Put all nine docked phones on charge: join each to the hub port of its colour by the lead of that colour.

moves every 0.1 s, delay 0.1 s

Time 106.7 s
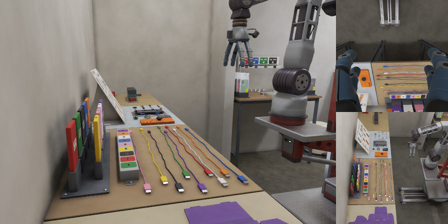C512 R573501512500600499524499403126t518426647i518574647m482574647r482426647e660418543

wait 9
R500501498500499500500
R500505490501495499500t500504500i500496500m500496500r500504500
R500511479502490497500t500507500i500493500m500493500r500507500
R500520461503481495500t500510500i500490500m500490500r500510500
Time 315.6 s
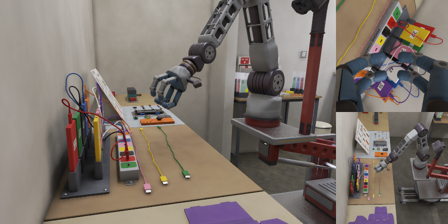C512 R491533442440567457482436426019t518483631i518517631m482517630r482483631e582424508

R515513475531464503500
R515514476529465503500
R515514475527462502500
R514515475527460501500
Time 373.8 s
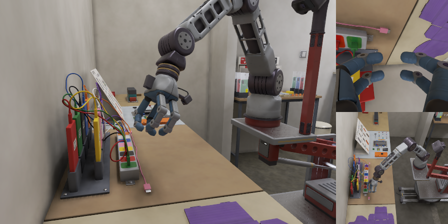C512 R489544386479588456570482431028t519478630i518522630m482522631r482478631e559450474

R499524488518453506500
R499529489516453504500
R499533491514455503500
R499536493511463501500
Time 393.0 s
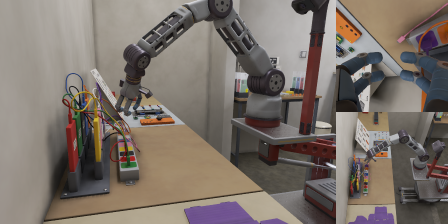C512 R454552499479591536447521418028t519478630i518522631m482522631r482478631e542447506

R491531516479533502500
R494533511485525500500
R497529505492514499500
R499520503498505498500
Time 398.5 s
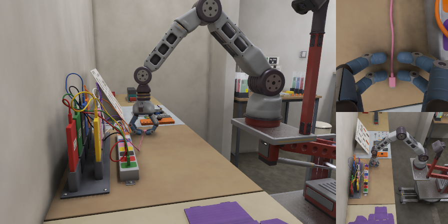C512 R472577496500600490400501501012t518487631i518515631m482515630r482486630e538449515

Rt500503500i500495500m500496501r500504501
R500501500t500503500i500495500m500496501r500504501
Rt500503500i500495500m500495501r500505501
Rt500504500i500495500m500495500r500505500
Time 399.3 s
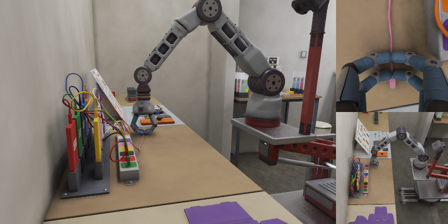C512 R472577496500600490400501501000t518493632i518506632m482508631r482492631e538449515

Rt500503497i500494496m500496499r500504499
Rt500505495i500492494m500493497r500507497
hold
hold
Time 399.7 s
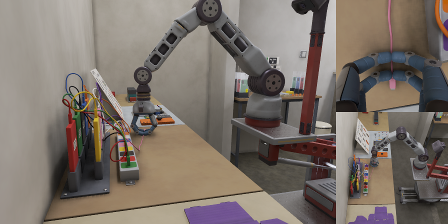C512 R472577496500600490400501501000t518493632i518506632m482508630r482493630e538449515

Ri500492495
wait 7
R500491498499500502500
R500479495499500504500
R501461488497503510500
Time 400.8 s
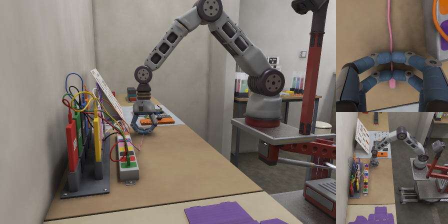C512 R472573495498599489400498501000t518493632i518506632m482508630r482493630e541446515

R501449480495508516500
R503442472492513521500
R503445466489516524500
R502450464486517524500
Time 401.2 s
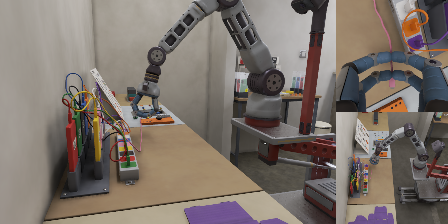C512 R472549483467592481407470520000t518493632i518506632m482508630r482493630e562431515

R500457465485517522500
R498459461482517522500
R496458454477516523500
R493459451473517523500
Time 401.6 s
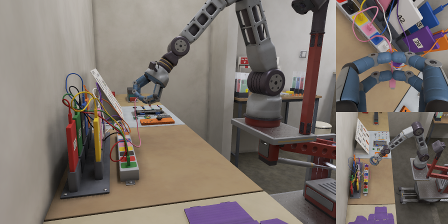C512 R471530466434569472429453553000t518493632i518506632m482508630r482493630e576425514

R491461448470516523500
R486465447468515523500
R480471446466513522500i500491495r500507497
R471480448466512522500t500506496i500490494m500493496
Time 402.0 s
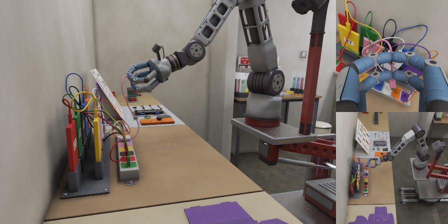C512 R464514444410529467458469585000t518493632i518506632m482508630r482493630e574428503

R464490450466511522500t500507496m500492496r500508496
R462504459472508519500t500507495i500489493m500491495r500509495
R465516471481506514500t500508494i500488492m500490494r500510494
R473520484490504508500i500487492m500489494
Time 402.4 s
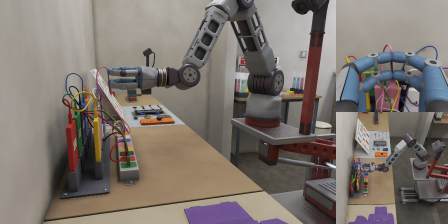C512 R450513427403492475475498597000t518493632i518506632m482508631r482493631e557446483

R484518492t500509494i500486491m500489493r500511493
R493510498m500488493r500512493
Rt500510493i500485490m500487492r500513492
R499502500i500484489m500486491r500514491
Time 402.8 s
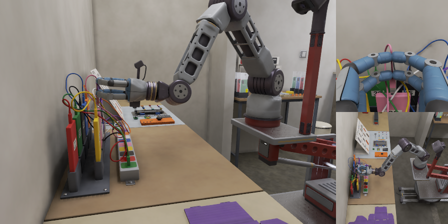C512 R445518425403489477477500597000t518494632i518506632m482508631r482493631e552452479

Rt500511492i500483488
Rm500485490r500515490
hold
hold
R499502499
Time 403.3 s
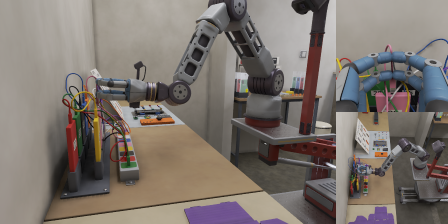C512 R445518425403489477477500597000t518494632i518506632m482508631r482493631e552453479

R498504498
R498506498
R500505500
R501504501
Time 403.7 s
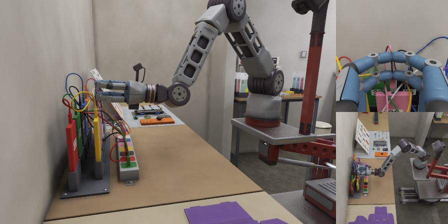C512 R445520424403489477477500597000t518494632i518506632m482508631r482493631e551454478

R501502502
R500502501
hold
R500502500
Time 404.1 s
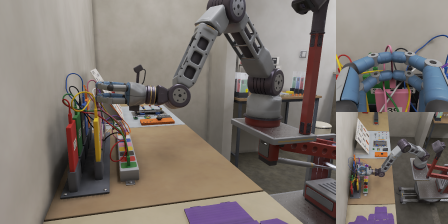C512 R445521425403489477477500597000t518494632i518506632m482508631r482493631e550454478

R500502500
R500503500
R500503500
hold
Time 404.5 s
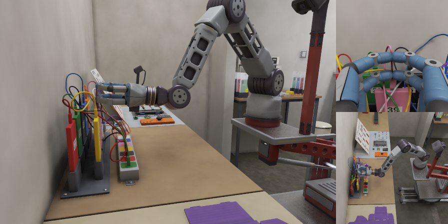C512 R445521425403489477477500597000t518494632i518506632m482508631r482493631e550455478

R500502500500500499500
hold
hold
R501502500
R501503501
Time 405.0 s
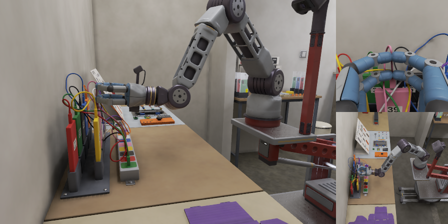C512 R445521425403490477477500597000t518494632i518506632m482508631r482493631e550455478

R501504501
R501507500
R501509500
R501510500
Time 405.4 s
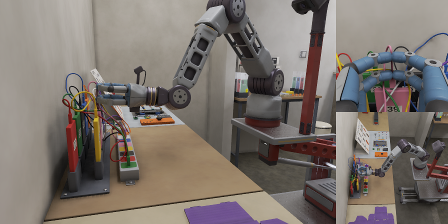C512 R445522425403489477477500597000t518494632i518506632m482508631r482493631e550455477

R500510500
R500511500
R501513500
R501515500
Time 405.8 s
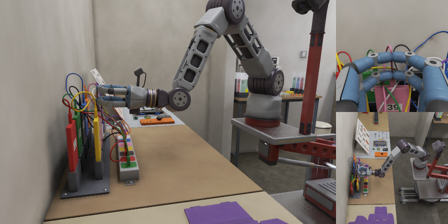C512 R445523425403488477477500597000t518494632i518506632m482508631r482493631e549456477

R501517500
R500519500
R499501500500500499500
R500501500
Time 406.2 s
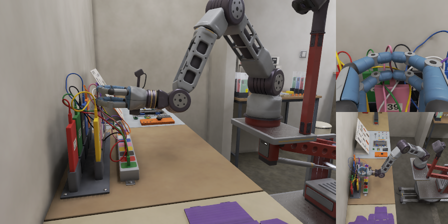C512 R445523425403488477477500597000t518494632i518506632m482508631r482493631e549457476

hold
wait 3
R500500500
hold
hold
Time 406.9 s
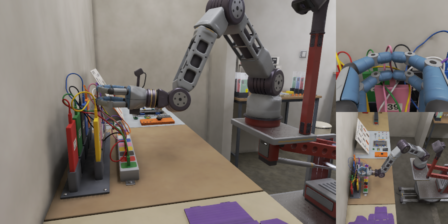C512 R445523425403489477477501597000t518494632i518506632m482508631r482493631e549456477

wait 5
Rm500485490r500515490
Rt500508493i500487490m500488492r500511492
R501501500501500499500t500498497i500499496m500499497r500500497
Rt500489499i500511498m500509499r500490499
Rt500487499i500514499m500512500r500487500
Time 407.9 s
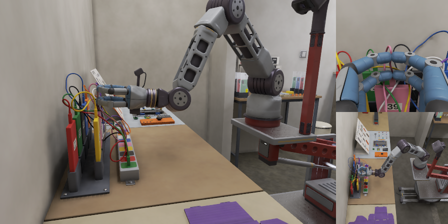C512 R445523425403490477477500597000t518491630i518507630m482509629r482491629e550455477

Rt500489501i500514501m500513501r500486501
R500500500i500507501m500507501r500493501
Rt500499500m500502500r500498500
hold
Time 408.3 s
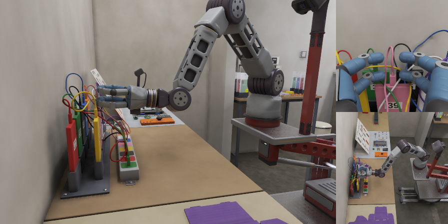C512 R445524425403490477477500597024t518480630i518520631m482520630r482480630e550455477

Rr500501500
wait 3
R506498501
R516496504
R532492507
